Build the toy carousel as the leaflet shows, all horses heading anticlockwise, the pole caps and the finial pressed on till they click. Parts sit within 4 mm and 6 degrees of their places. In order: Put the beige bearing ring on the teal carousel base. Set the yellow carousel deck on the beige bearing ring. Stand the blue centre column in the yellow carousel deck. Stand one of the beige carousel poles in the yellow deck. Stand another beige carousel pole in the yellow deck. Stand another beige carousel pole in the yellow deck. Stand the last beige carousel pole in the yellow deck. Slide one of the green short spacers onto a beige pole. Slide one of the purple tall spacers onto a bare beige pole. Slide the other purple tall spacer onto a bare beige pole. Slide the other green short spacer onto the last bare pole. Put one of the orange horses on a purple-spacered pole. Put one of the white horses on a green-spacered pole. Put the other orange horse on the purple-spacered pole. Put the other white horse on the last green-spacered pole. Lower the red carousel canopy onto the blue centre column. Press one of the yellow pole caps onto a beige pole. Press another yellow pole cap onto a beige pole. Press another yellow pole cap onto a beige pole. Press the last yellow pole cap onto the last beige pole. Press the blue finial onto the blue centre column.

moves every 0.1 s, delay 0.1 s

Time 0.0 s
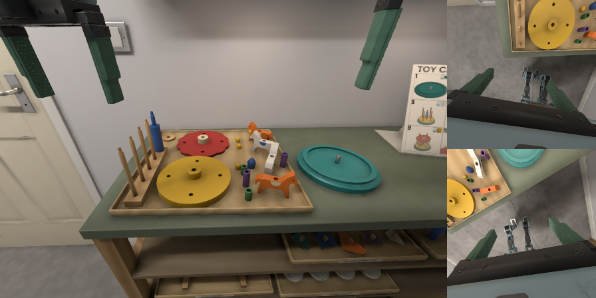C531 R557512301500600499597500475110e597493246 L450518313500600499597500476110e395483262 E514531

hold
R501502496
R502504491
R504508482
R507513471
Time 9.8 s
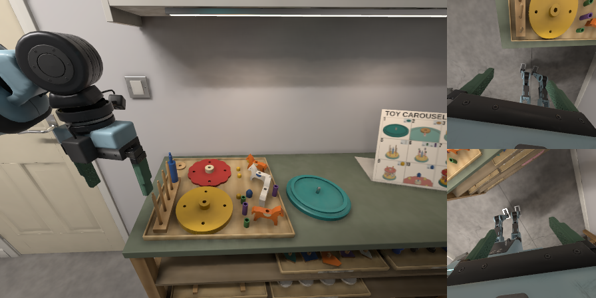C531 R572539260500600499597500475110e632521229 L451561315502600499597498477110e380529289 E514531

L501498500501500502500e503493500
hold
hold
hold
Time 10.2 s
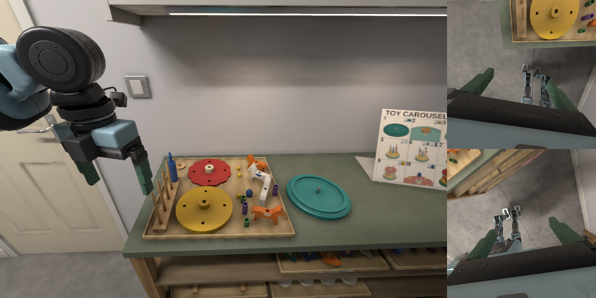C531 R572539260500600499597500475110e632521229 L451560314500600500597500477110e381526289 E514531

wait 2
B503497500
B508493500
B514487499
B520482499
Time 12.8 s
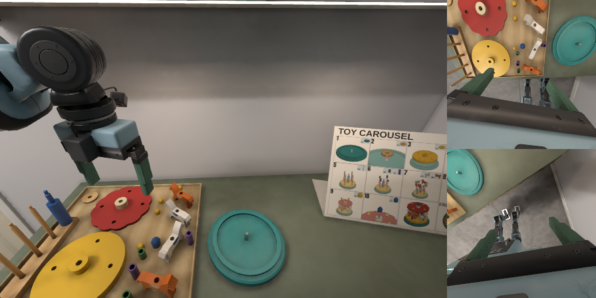C531 R572539260500600499597500475110e632521229 L451560314500600500597500477110e381526289 E514531

hold
hold
hold
hold
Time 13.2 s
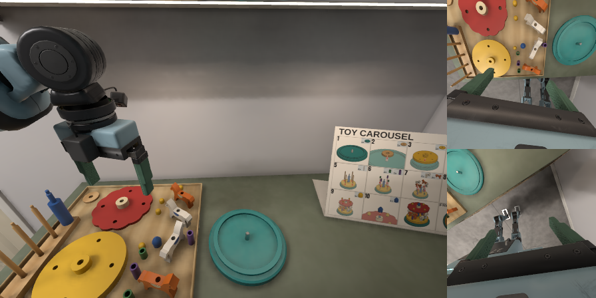C531 R572539260500600499597500475110e632521229 L451560314500600500597500477110e381526289 E514531

E498500
E481504
E452510
E422517
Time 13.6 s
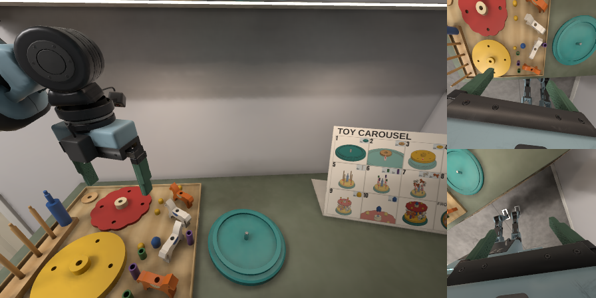C531 R571539262500600499598500479110e632521234 L448560313500600500598500481110e379526285 E511532

E405521
E410520
E435514
hold
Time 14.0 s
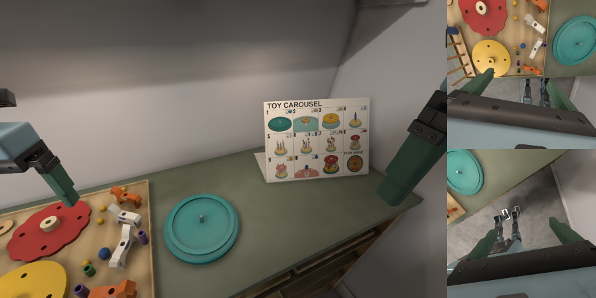C536 R553537286500600499599500516110e620519282 L420558288500600500598500518110e366524237 E490536

hold
hold
hold
hold
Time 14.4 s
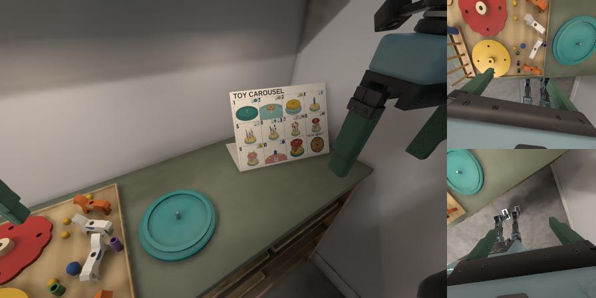C537 R548537291500600499597500525110e615518292 L415558282500600500597500526110e366524226 E485537

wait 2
E512503
E539509
E572516
E601523
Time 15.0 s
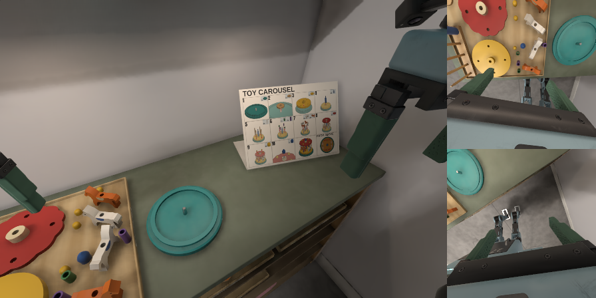C539 R555536284500600499599500512110e622518277 L423557292500600500599500513110e367523244 E493539

E614526
E607524
E582519
hold
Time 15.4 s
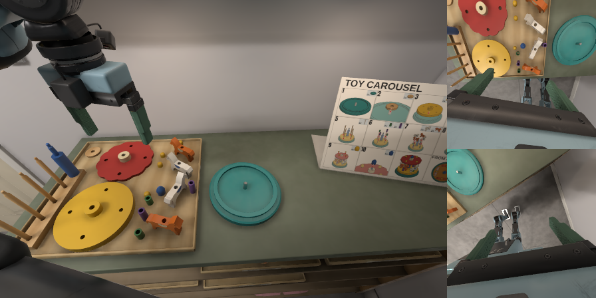C545 R575534255500600499594500467110e631515219 L459555321500600500595500468110e387521302 E519545

hold
hold
hold
hold
hold
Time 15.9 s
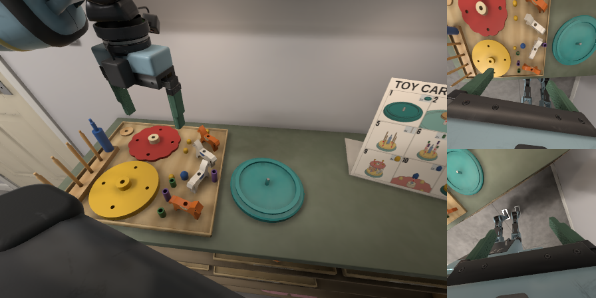C546 R576533250500600499592500460110e630515210 L466555324500600500592500461110e393521311 E523546

hold
L496504504500501500500
L490508510500503500460
L482515519500507500460
L474521527500509500460
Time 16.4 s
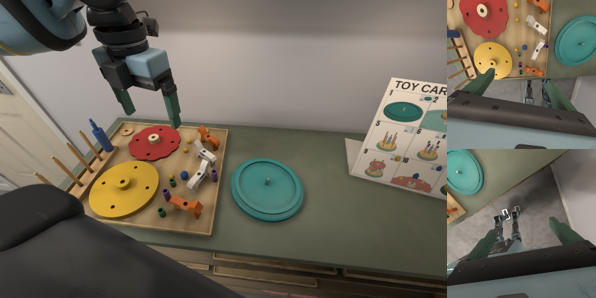C546 R576533250499600499592500460110e630515210 L462558328500600500590500456092e390524309 E523546

L467527535500511500500
L464531539500513500500
L462532541501514500500
L462531541501514500500e488513492
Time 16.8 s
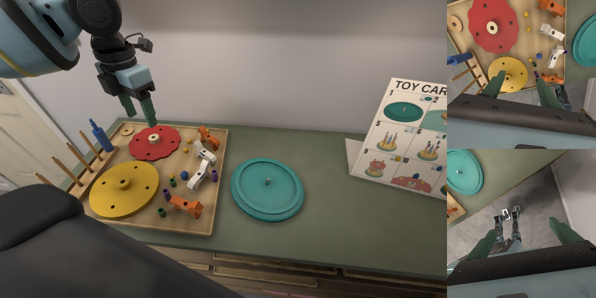C546 R576533250500600499592500460110e630515210 L447571344500600499580499440066e382533305 E523546

L461532541501514501500e492510494
L461532541501514501500e496509497
L461533541501514500500e498509499
L462532542501514500500e503507504
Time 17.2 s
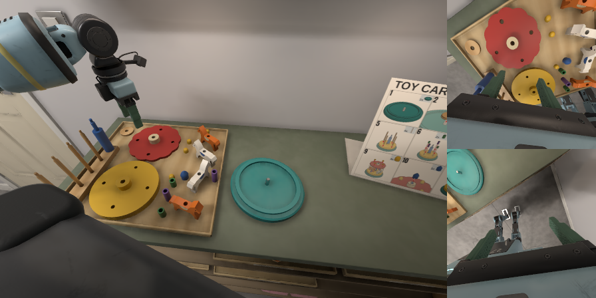C546 R576533250500600499592500460110e630515210 L430585362500600499566499425066e380537304 E523546

L462532542501514500500
L463531541501513500500
L464532540501513500500
L466533538501512501500
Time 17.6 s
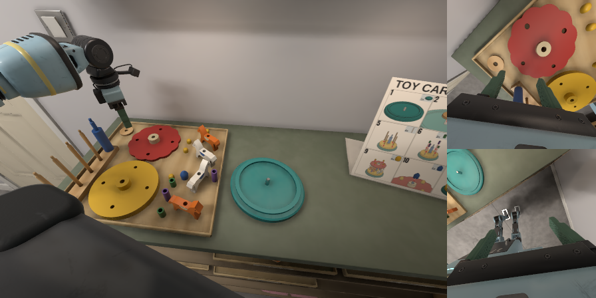C546 R576533250500600499592500460110e630515210 L414599379500600498549499413066e385540308 E523546

L473531531502510501500
L481528523502508500500
L489521514
L496514507501501500500
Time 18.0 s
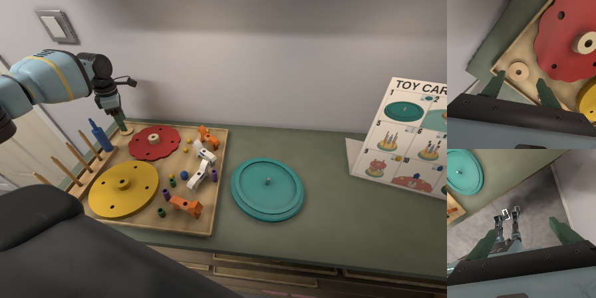C546 R576533250500600499592500460110e630515210 L404611389500600499539499408066e392545314 E523546

L500507503
hold
L501500500
hold
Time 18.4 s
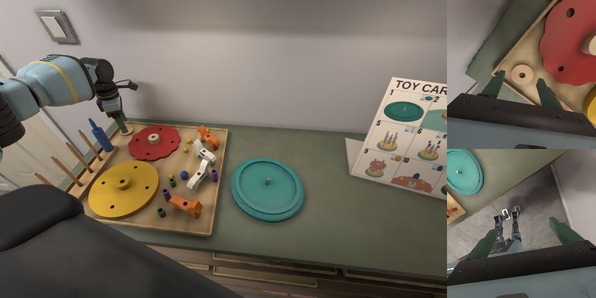C546 R576533250500600499592500460110e630515210 L404613390500600500539500408066e393546314 E523546

hold
hold
L500503500
L500507499
L500511499499501501500e504501502
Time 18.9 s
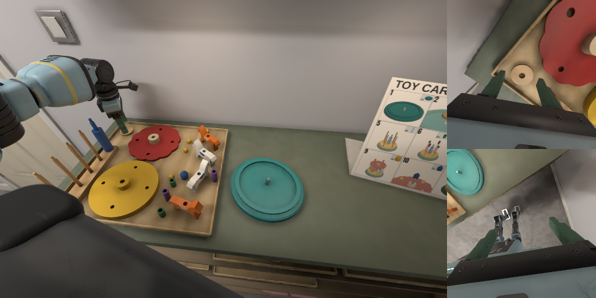C546 R576533250500600499592500460110e630515210 L404614389500600500539500408066e393547314 E523546

L500513499
L500511500
L500509499
hold
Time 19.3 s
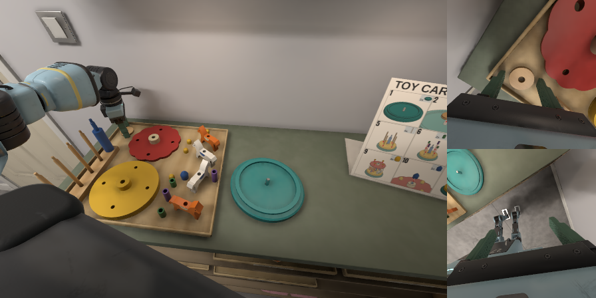C546 R576533250499600499592500460110e630515210 L404619389499600499538499408066e394548315 E523546

L500501500
hold
L500500500500500500474
hold
hold
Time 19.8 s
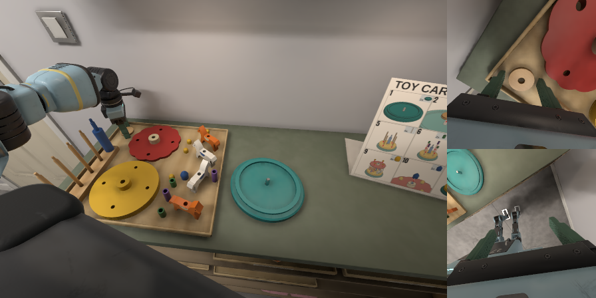C546 R576533250500600499592500460110e630515210 L404620389499600499538499408060e394548315 E523546

L500500500
hold
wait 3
L500493500
L502485499
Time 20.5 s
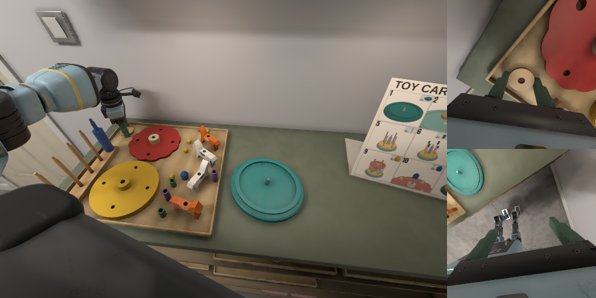C546 R576533250500600499592500460110e630515210 L404619389499600499538499408051e394548315 E523546

L508478496
L517474492
L530476485
L541480479e492488495
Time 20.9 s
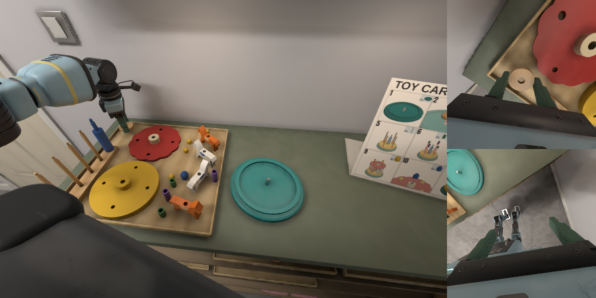C546 R576533250500600499592500460110e630515210 L410610387499600499538500408051e390544312 E523546

L550485475
L555489473
L558492472
L558492472
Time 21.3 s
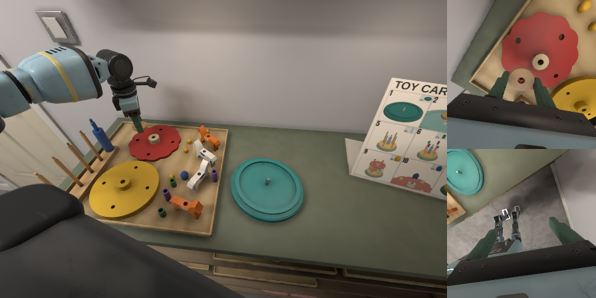C546 R576533250500600499592500460110e630515210 L431604376498600500538500408051e390541312 E523546

L558492472e515493510
L558491472e519492512
L559491472e524494514
L557492473e528495515
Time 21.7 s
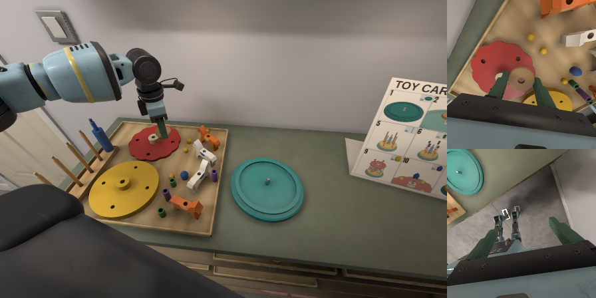C546 R576533250500600499592500460110e630515210 L456599363498600500538500408051e397538317 E523546

L558492473e531495515
L557492472e533495514
L557491472e536494513
L557491472e540493512
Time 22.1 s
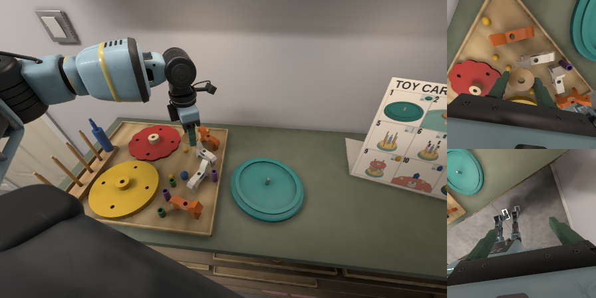C546 R576533250500600499592500460110e630515210 L481596351498600500538500408051e412536323 E523546

L557492472e543492510
L557492472
L558492472
L556493472
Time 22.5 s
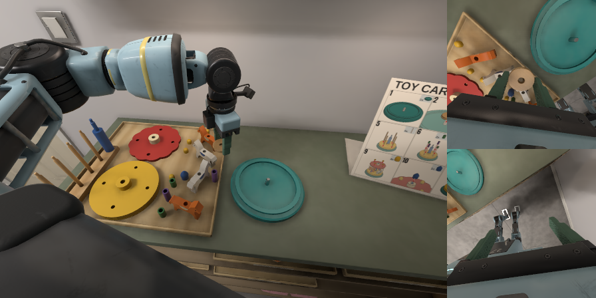C546 R576533250500600499592500460110e630515210 L506593339498600500538500408051e433534327 E523546

L553495474e550496499
L549500476e546497496
L538511482e536505496
L526523487e525511497
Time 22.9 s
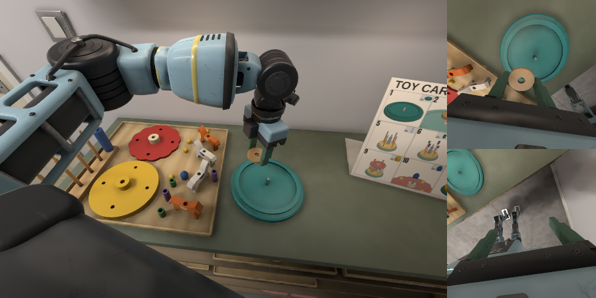C546 R576533250500600499592500460110e630515210 L528591328499600500538500408051e453533325 E523546

L514532493e513517499
L506531498e506517500
L501526500e501512500
L500517500
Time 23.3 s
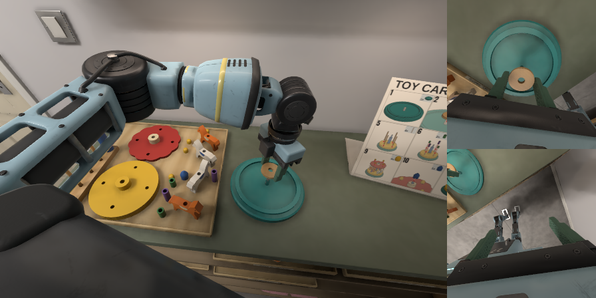C546 R576533250500600499592500460110e630515210 L533604325499600499538500408051e457540325 E523546

L500507500
hold
hold
hold
hold
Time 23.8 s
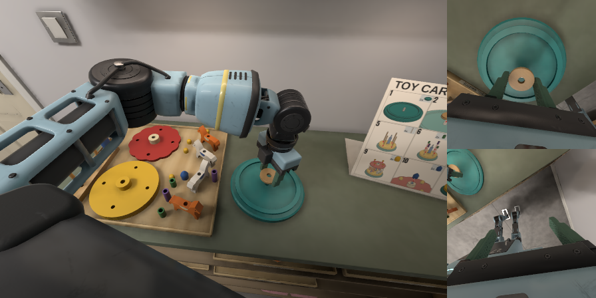C546 R576533250500600499592500460110e630515210 L533607325499600500538500408051e457541325 E523546

L500501500
L500502500
L500504500
L500504500499499501500
L501505500
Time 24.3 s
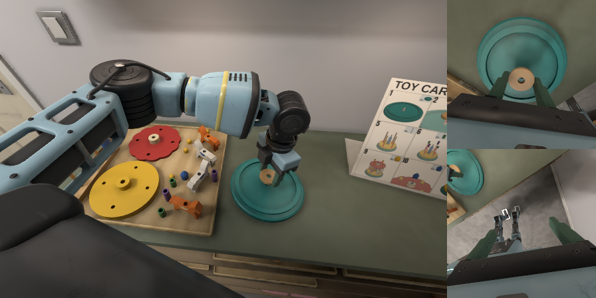C546 R576533250500600499592500460110e630515210 L533609325498600499539500408051e458542325 E523546

L501505500
L500506500
L500506500
L500506500
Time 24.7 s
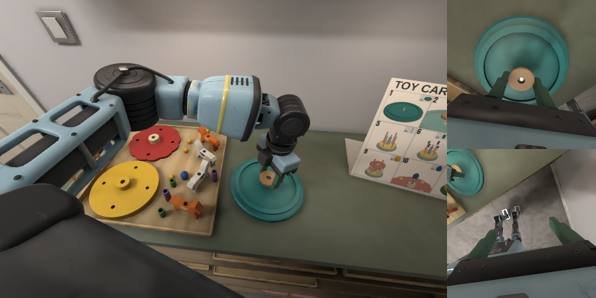C546 R576533250500600499592500460110e630515210 L534611325498600499539500408051e458543325 E523546

L500505500
L500505500
L500505500
L500505500
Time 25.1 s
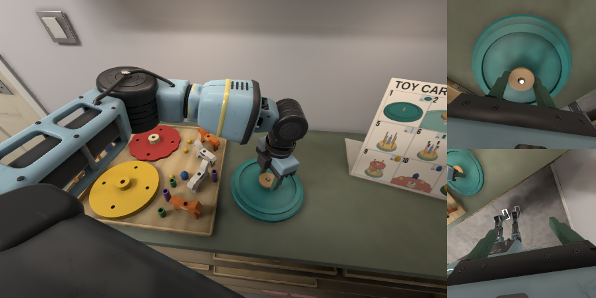C546 R576533250500600499592500460110e630515210 L534614325498600499539500408051e458544325 E523546

L500505500
L500506500
L500506500
L500505500
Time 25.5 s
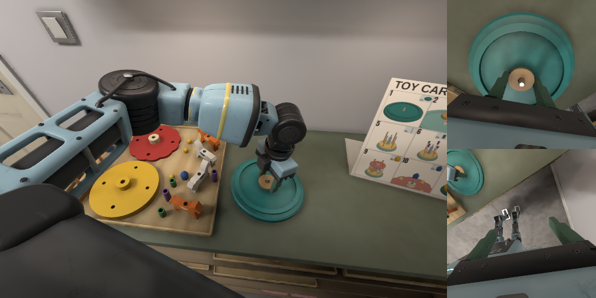C546 R576533250500600499592500460110e630515210 L534616325498600499539500408051e459546325 E523546

L500504500
hold
hold
L500500500
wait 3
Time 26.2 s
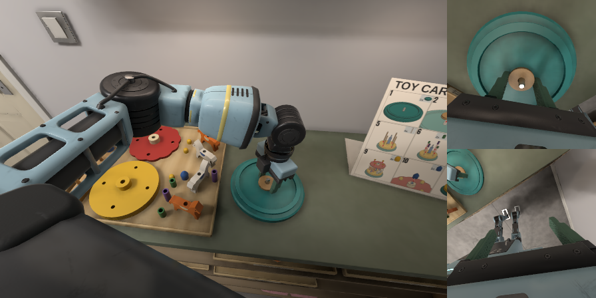C546 R576533250500600499592500460110e630515210 L534617325498600499539500408051e459546325 E523546

L500500500500500500514
L500500500500500500513
hold
hold
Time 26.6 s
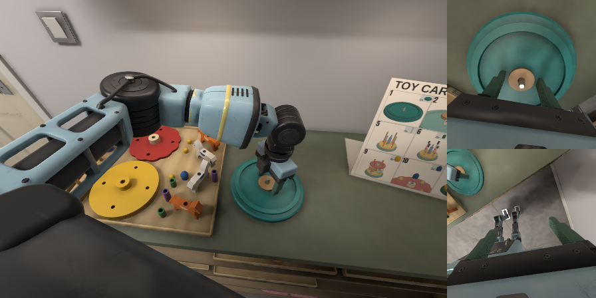C546 R576533250500600499592500460110e630515210 L534617325498600499539500408064e459546325 E523546

L500498500
L500492500
L499483500
L499470500
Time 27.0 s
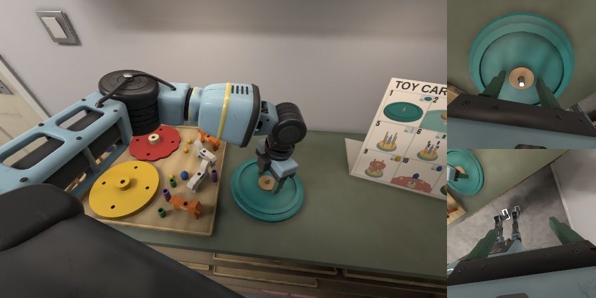C546 R576533250500600499592500460110e630515210 L533613325498600499539500408064e458545325 E523546

L497460500500500500488
L491457499e489475501
L480465499
L466478500
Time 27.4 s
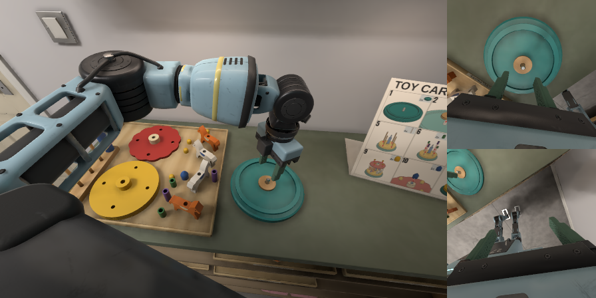C546 R576534250499600499592500460110e630515210 L529596325498600499539500408052e453535326 E523546

L454492499
L446501499
L442506499e443500498
L440509499
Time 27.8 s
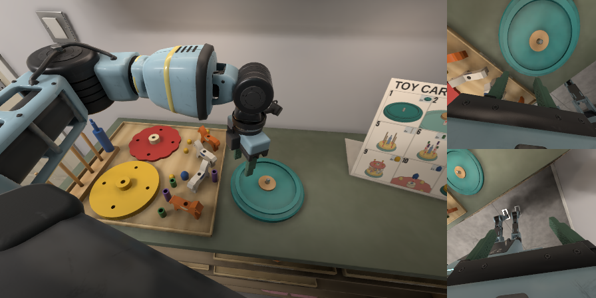C546 R576534250499600499592500460110e631515210 L507596325498600499539500408052e431535327 E523546

L439508499
L439509498
L441508498500501500500
L441508499
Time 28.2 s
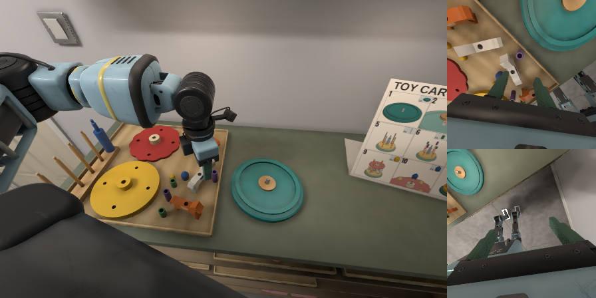C546 R576534250499600499592500460110e631516210 L481599325499600499538500408052e405538320 E523546

L440508499e443505469
L440508498e446504464
L440508498
L441507499
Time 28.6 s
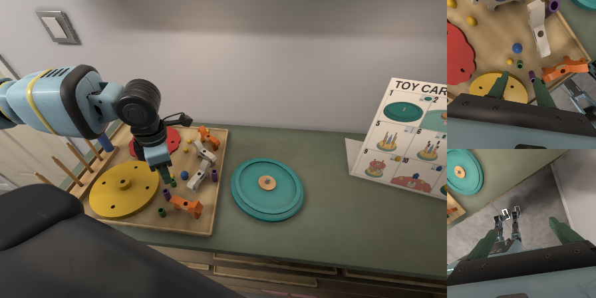C546 R576534250499600499592500460110e631515210 L455602324499600499538500408052e381541305 E523546

L443509499500500500500
L449507499
L459505499
L472504499
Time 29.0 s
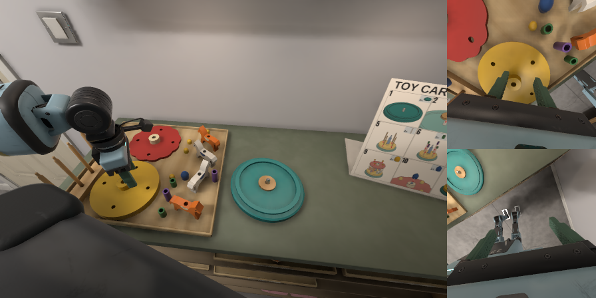C546 R576534250500600499592500460110e631515210 L433605324499600499538499407052e366544286 E523546

L484503500
L494501500
hold
hold
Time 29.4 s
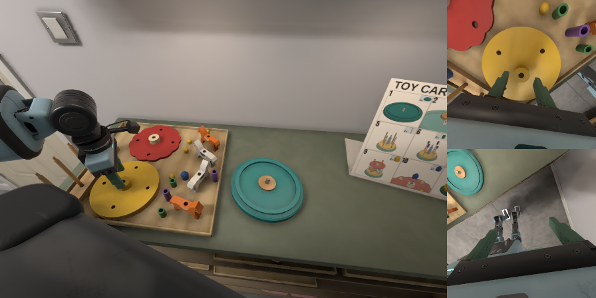C546 R576534250500600499592500460110e631515210 L428606323499600499538500408052e364544283 E523546

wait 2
L500502500
L499505500
L499509500
L499513500
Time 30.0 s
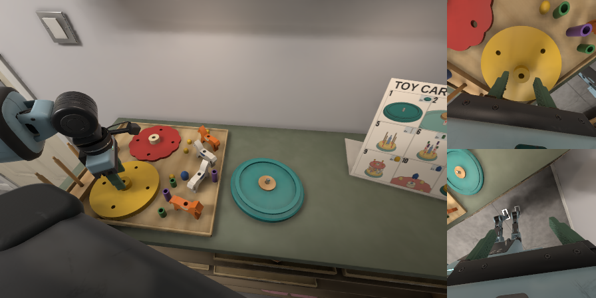C546 R576534250500600499592500460110e630515210 L428608323499600499538500408052e364544283 E523546

L500514500
L500513500
L500510500
L500506500
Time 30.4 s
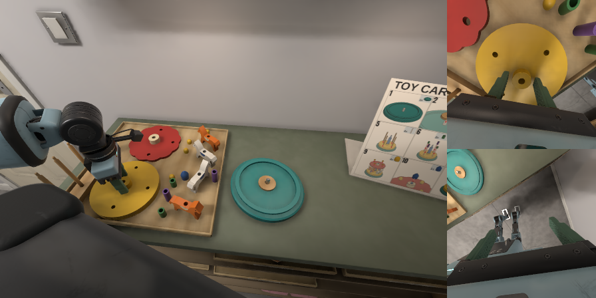C546 R576534250500600499592500460110e630515210 L428613323499600499538500408052e364545283 E523546

hold
hold
L500500500500500500474
hold
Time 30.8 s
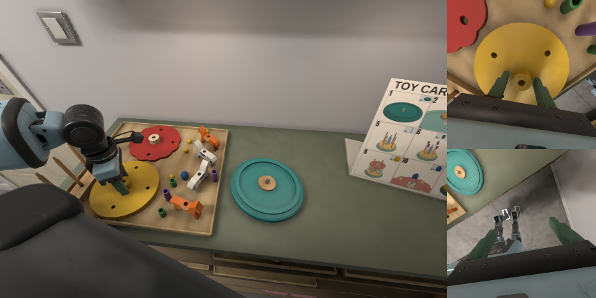C546 R576534250500600499592500460110e630515210 L428614323499600499538500408048e364545283 E523546

hold
hold
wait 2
L500493500
L500485500
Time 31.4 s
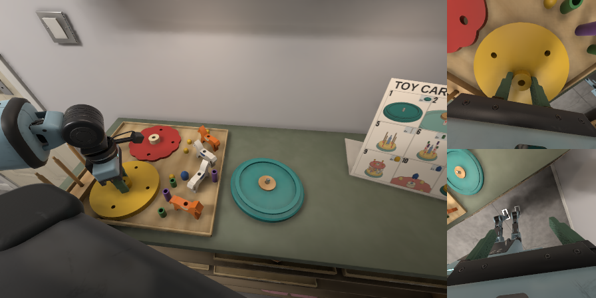C546 R576534250500600499592500460110e631515210 L428614323499600499538500408037e364545283 E523546

L501472500
L503461500
L512459500
L522464500
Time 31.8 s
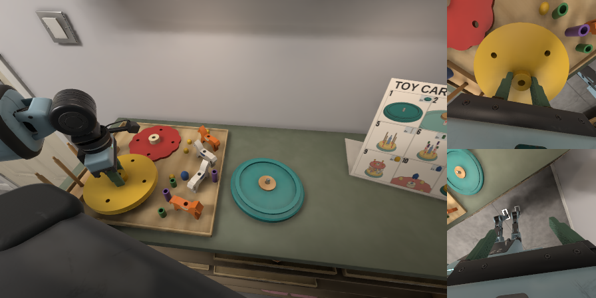C546 R576534250500600499592500460110e631515210 L429601324499600499538500408037e365543284 E523546

L536475501
L548486502e529488542
L556493502e539486547
L559496502e545485546
